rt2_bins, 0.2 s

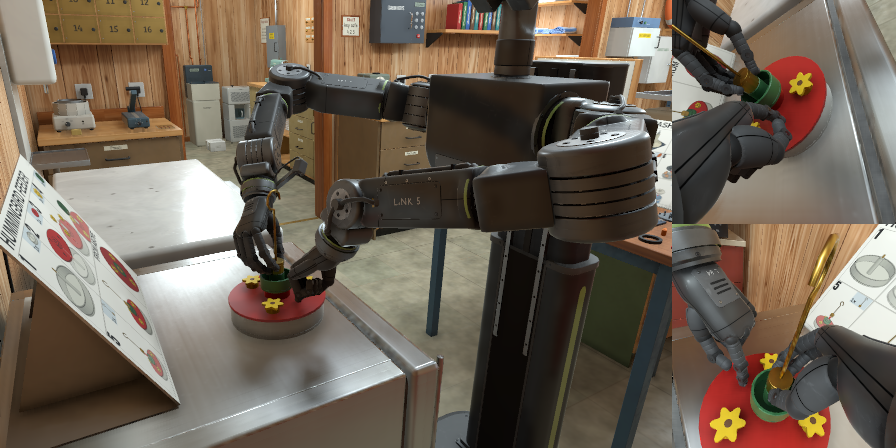R 489 -56 97, -26 36 -89, 81 59 0, 17, tips 11 27 103, 21 55 105, 4 57 105, -11 52 102, -24 54 92. L 453 38 53, -7 11 -99, -49 86 13, 0, tips 27 -66 79, 24 -92 102, 5 -34 54, -8 -32 50, -19 -32 45. Base. Camera 757 639 443, -45 -82 -35, -88 48 1

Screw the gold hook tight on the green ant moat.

0 128 128 128 128 128 116 250 129 128 128 128 128 128 128 128 127 128 128 128 128 128 128 128 128 128 128 128 128 255 128 128 128 128 128 127 128 128 128 128 128 128 128 128 128 128 128 128
